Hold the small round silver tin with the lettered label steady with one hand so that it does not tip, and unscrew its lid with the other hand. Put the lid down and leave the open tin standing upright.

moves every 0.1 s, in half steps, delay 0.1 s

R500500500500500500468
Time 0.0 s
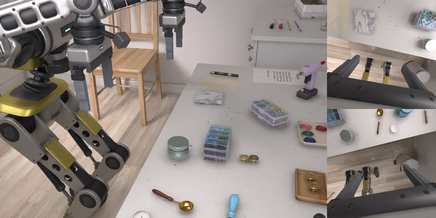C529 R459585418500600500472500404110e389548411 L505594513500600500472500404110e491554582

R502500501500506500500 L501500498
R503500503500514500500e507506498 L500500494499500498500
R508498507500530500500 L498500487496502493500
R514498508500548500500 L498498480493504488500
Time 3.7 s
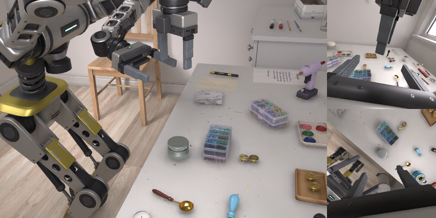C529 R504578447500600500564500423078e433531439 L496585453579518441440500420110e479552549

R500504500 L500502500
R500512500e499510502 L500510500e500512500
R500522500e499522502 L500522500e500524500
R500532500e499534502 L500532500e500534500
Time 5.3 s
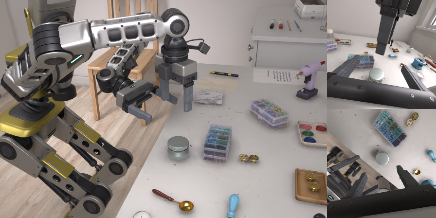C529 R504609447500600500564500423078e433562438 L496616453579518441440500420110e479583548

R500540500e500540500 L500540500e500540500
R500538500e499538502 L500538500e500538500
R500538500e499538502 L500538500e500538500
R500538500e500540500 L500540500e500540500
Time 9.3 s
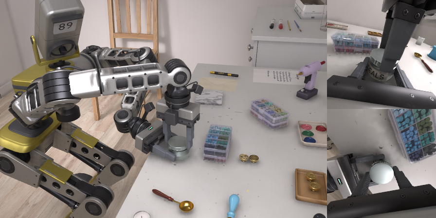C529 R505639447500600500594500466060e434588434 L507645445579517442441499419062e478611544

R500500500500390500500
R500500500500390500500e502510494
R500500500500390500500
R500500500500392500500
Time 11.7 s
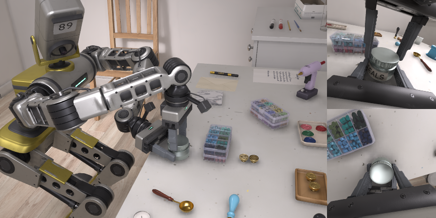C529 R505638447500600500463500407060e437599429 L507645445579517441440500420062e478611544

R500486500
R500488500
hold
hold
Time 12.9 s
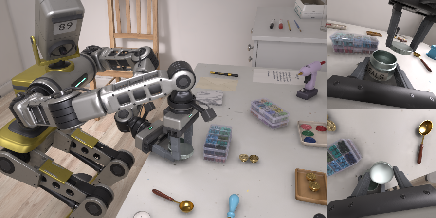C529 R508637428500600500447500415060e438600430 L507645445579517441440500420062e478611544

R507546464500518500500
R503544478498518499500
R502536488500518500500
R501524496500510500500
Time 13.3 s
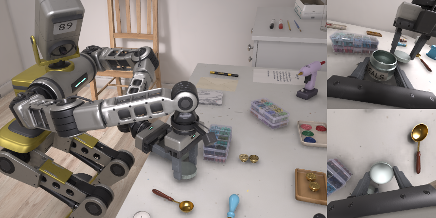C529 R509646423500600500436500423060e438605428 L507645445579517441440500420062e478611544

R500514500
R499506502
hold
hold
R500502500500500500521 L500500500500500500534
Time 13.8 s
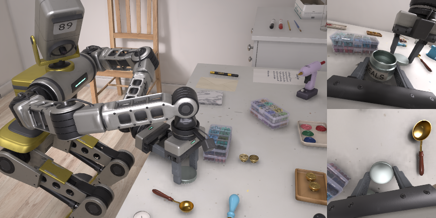C529 R508648423500600500435500424060e438606428 L507645445579517441440500420062e478611544

hold
hold
hold
R500498500 L498500501
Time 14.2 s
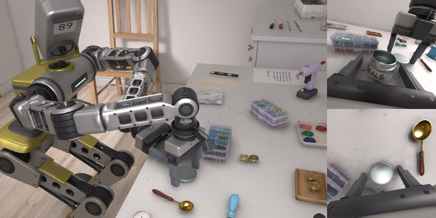C529 R508648423500600500435500424081e438606428 L507645445579517441440500420096e478611544

R500488500 L491498508
R500472500 L481496515
R499452502 L467490527
R497436503 L451482537
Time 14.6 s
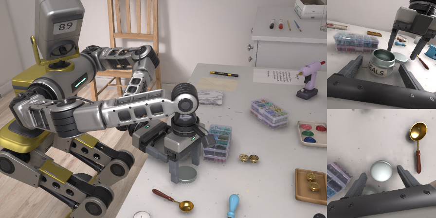C529 R508642423500600500435500424081e438603429 L503644448579517441440500420096e479609546

R489420507 L440472545
R481416509 L437466548
R476430511 L448466541
R476450509 L462472528
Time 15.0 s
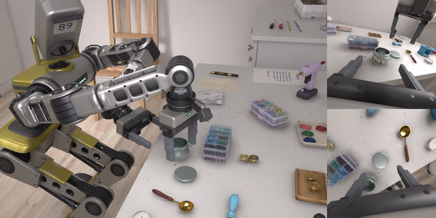C529 R505625425500600500435500424081e438596432 L490637458579517441440500420096e480602550

R486474506 L481484515
hold
L500500500
hold
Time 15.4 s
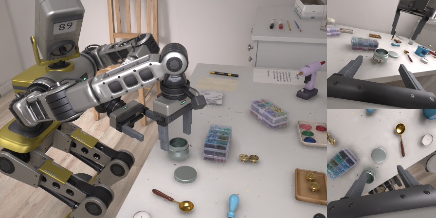C529 R503622426500600500435500424081e436594432 L487635460579517441440500420096e479600550

hold
hold
hold
hold
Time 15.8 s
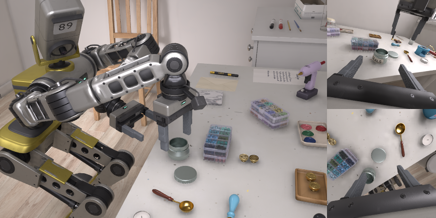C529 R503622426500600500435500424081e436594432 L487635460579517441440500420096e479600550

hold
hold
hold
hold
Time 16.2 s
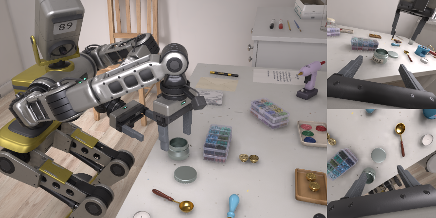C529 R503622426500600500435500424081e436594432 L487635460579517441440500420096e479600550

done
